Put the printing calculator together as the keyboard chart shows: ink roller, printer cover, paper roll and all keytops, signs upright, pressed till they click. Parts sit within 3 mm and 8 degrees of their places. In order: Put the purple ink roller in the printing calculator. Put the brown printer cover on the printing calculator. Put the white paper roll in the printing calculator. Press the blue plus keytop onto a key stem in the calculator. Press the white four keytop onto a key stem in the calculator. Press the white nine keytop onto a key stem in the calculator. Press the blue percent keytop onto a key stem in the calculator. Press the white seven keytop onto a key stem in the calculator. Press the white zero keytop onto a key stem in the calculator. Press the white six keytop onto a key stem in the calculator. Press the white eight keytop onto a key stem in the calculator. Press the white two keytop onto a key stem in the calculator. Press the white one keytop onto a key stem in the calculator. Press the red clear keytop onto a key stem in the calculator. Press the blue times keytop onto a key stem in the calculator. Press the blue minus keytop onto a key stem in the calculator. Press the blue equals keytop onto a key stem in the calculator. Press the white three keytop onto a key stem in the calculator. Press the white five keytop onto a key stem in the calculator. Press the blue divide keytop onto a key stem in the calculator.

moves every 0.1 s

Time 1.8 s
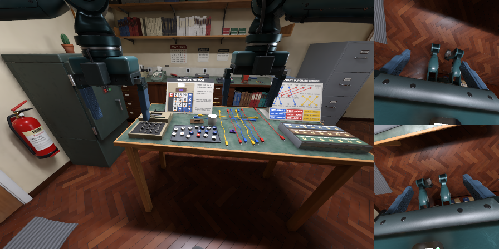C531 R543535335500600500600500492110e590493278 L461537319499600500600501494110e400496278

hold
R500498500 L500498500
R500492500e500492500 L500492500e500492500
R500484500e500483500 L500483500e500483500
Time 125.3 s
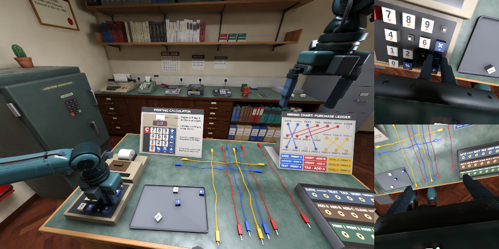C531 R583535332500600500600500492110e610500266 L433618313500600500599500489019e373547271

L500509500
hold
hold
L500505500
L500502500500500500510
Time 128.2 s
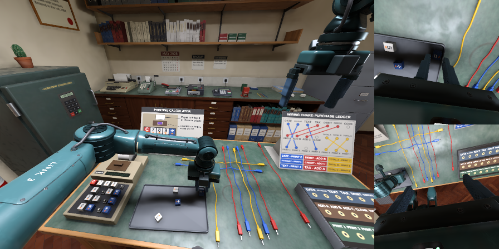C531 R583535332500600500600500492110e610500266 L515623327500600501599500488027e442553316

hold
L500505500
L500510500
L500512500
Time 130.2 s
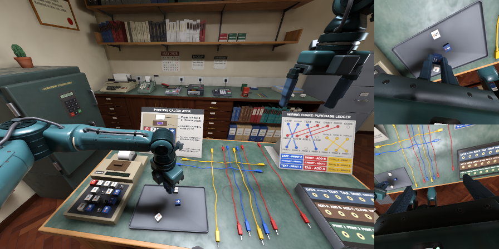C531 R583535332500600500600500492110e610500266 L481611319501600500571500430019e410545308

L437501486500528501500e444495465
L438501486500528501500
L439500486500528501500
L437501486500529501500
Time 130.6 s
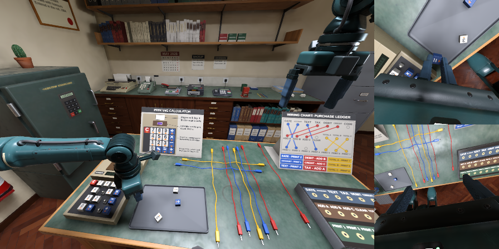C531 R583536332500600500600500492110e611500266 L455611313500600501538500407019e387544292

L438500486500528500500
L440500486499528501500
L443501487500526501500
L454505490500522501500
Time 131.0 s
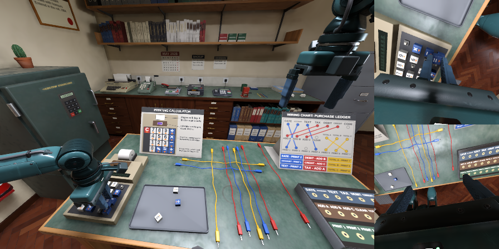C531 R583536332500600500600500492110e611500266 L431612308501600500501500400019e372545267

L467507493500516501500
L484506497500509501500
L494503499
hold
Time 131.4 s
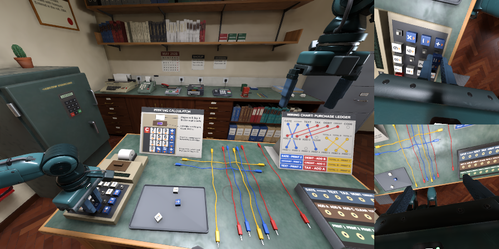C531 R583536332500600500600500492110e611500266 L425614306500600500489500401019e369546258

hold
L501504500
L501509500
L500510500
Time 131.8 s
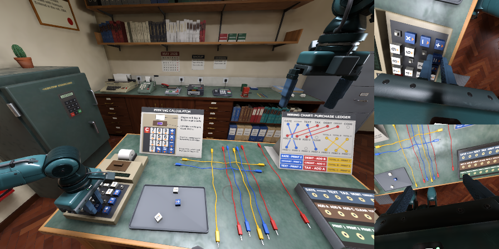C531 R583536332500600500600500492110e611500266 L425616306500600500489500401019e369547258

L500509500
L500510500
L500511500
L500508500
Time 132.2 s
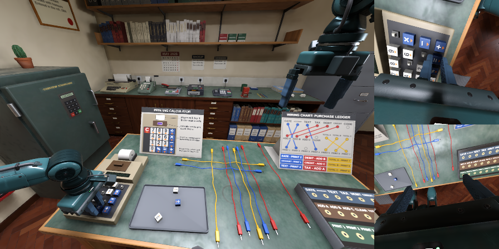C531 R583536332500600500600500492110e610500266 L425619307500600501489501401019e369547259

hold
hold
L500504499
L500501499499500500510
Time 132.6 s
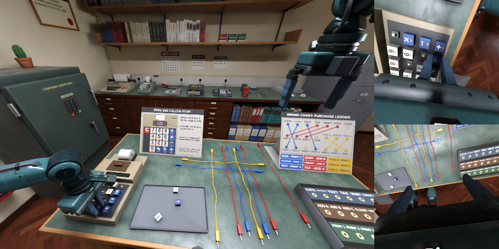C531 R583536332500600500600500492110e610500266 L425618307500600501489501401019e369547259

L500500499499500500505
hold
L500499500
L500498500
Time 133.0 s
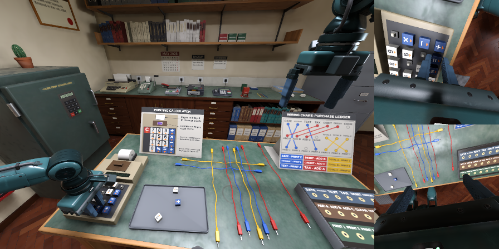C531 R583535332500600500600500492110e611500266 L425618306500600500489500401024e369547259

L500492500
L503486500500499500503
L517489500500492500500
Re500501500 L534496499500484500500e510496530
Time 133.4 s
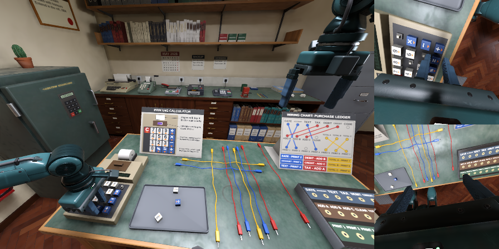C531 R583535332500600500600500492110e611500266 L432614306500600500501500400027e371546264

L550500498500477500500e517496547
L560500498500472500500e527496558
L564500497500470499500
L564501497500470499500
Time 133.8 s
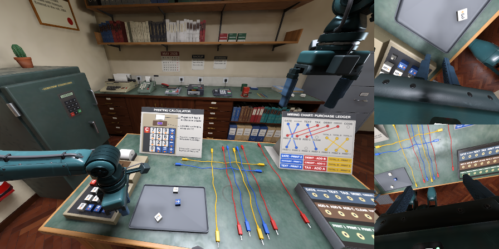C531 R583535332500600500600500492110e610500266 L454614305500600500535500406027e380545283

L563505497500470499500
L558511497500471500500
L541519498500476499500
L523523499500482499500
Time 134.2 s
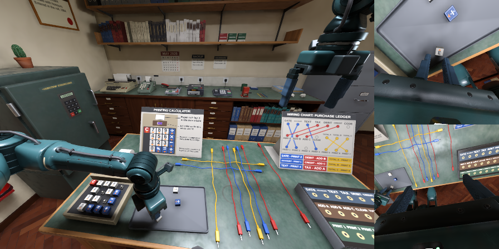C531 R583535332500600500600500492110e610500266 L474620304500600500567500426027e399550302

L508517500500490499500
hold
hold
hold
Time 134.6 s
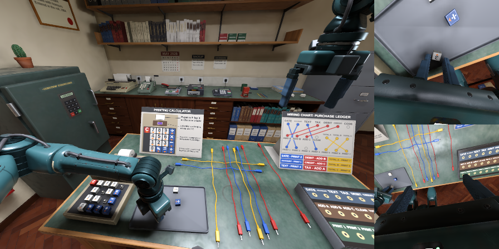C531 R583535332500600500600500492110e610500266 L475623304500600500571500430027e402553303

L500505500e502498501
L500510500500499500500e501501501
L499511500
L499509499
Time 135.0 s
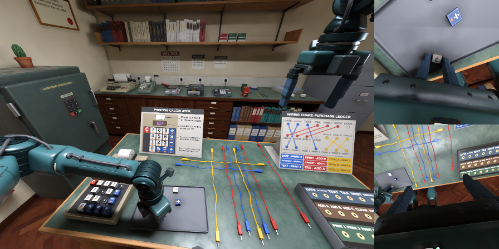C531 R583535332500600500600500492110e610500266 L475626304500600500572500430027e402553303

L500505500
L501502500500500500486
hold
hold
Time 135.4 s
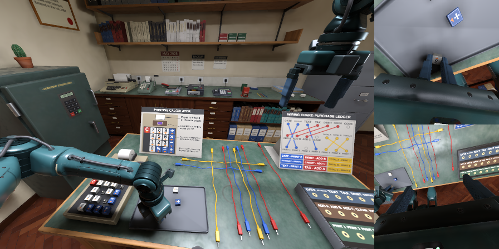C531 R583535332500600500600500492110e610500266 L475627304500600500572500430020e402554304

hold
L500498500500502500500
L499487500500507500493
L498476500500514500500
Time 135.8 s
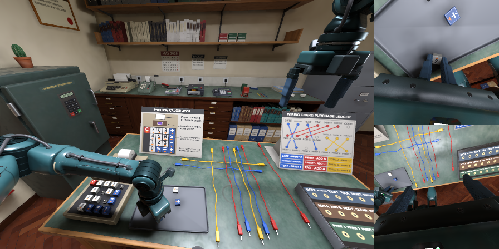C531 R583535332500600500600500492110e610500266 L475624304500600500567500426019e402553303

L492471502500525500504
L485472503500535500500
L478478505500540500500
L473484505500542501500
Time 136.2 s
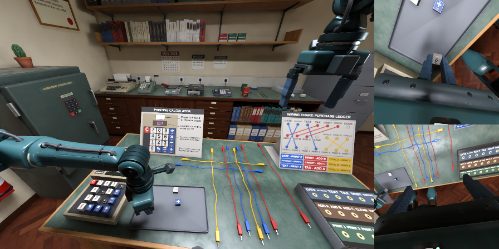C531 R583535332500600500600500492110e610500266 L468613305500600500523500403019e396546299

L470490506500542501500e475489478
L468494507500542500500
L467497507500541500500
L467499506500541500500
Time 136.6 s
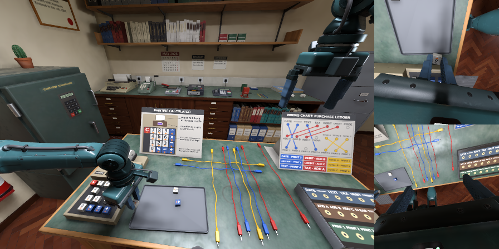C531 R583536332500600500600500492110e611501266 L455611308500600500464500407019e385544289

L467500506500542501500
L467500506501542501500
L467500507501542500500
L467500507500541500500
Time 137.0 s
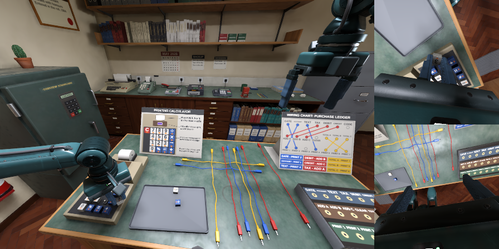C531 R583536332500600500600500492110e611501266 L441611311500600500417500444019e376544277

L467500507500541501500
L468501506500541501500
L470504506500540500500
L474507505500536500500
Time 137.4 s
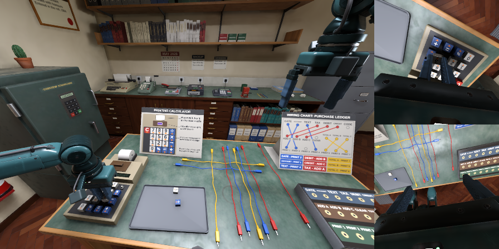C531 R583536332500600500600500492110e611501266 L428613313500600500400500498019e372545267

L484505503501522500500
L495502501501508500500
hold
hold
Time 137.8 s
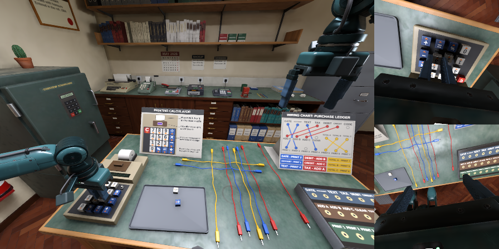C531 R583536332500600500600500492110e611501266 L426614314500600500401500511019e370546264

L500505500
L500509501
L500510501
L500507500
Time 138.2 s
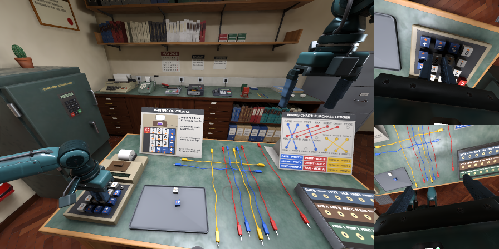C531 R583536332500600500600500492110e611501266 L426617314500600500401500511019e371546264

L500504500
hold
hold
L500500500
L500500500500500500510
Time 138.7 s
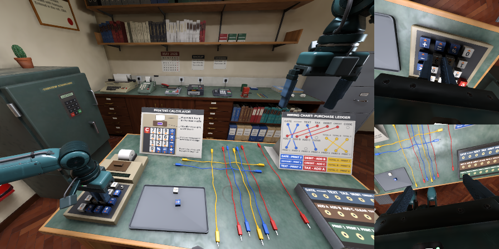C531 R583536332500600500600500492110e611501266 L426617314500600500401500511019e371547265

L500500500500500500504
hold
L500498500
L500496500500500500490
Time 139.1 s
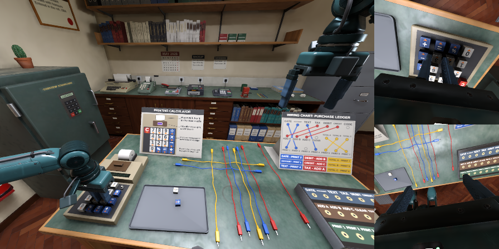C531 R583536332500600500600500492110e611501266 L426617314500600500401500510019e371547265

L500496500
hold
hold
hold
L500503500
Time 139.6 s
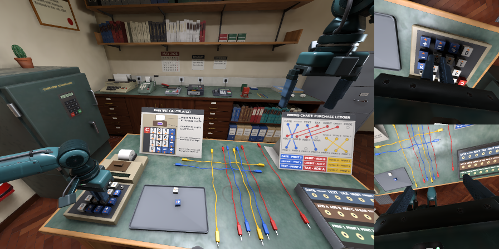C531 R583536332500600500600500492110e611501266 L426616314500600500401500511013e371546264

L500506500
L500508500
L500508500
hold
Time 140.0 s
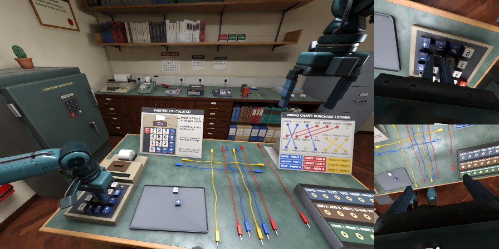C531 R583536332500600500600500492110e610501266 L425618314500600501401500510013e371547265

hold
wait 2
L500502500
L500497500499501500514
L500491500
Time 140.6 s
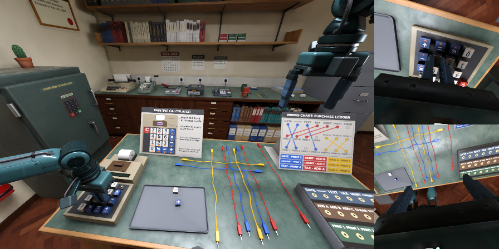C531 R583536332500600500600500492110e611501266 L426617314500600500401500511014e371547265

Re499500500 L503487500500500500500e500493501
L517491504
L533496509500499500500
L550500512500499500500
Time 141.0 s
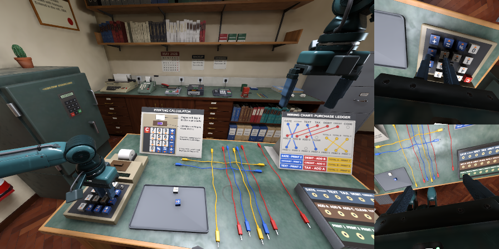C531 R583535332500600500600500492110e611500266 L432613316500600500401500511027e374544271

L559500514500499500500
L564500515500498500500e541495557
L564500515
L563500515
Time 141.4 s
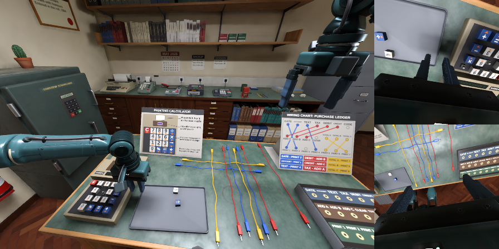C531 R583536332500600500600500492110e611500265 L458614322500600500400500508027e390543294

L563501514500499500500
L562506514500498499500e554504535
L557513513e552506528
L539521510501499500500
